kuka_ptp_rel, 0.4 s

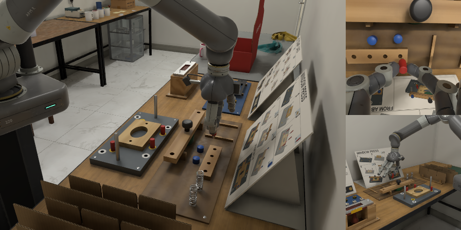R joints -23 43 22 83 -31 65 -78, 561 401 911, -1 7 -100, -29 95 7, 11, tips 0 -19 176, 30 110 169, 0 15 178, -30 111 168. Torso joints 720. Base. Camera 960 -312 1364, -55 69 -46, 78 63 2

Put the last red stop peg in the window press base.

PTP_REL {A1 -2.93, A2 -9.77, A3 -1.45, A4 10.40, A5 4.19, A6 -2.86, A7 17.71}
GRIP(0.0)
SET_index({index_x 0.0, index_y -2.0, index_z 0.5})
SET_ring({ring_x 0.0, ring_y -5.7, ring_z 2.9})
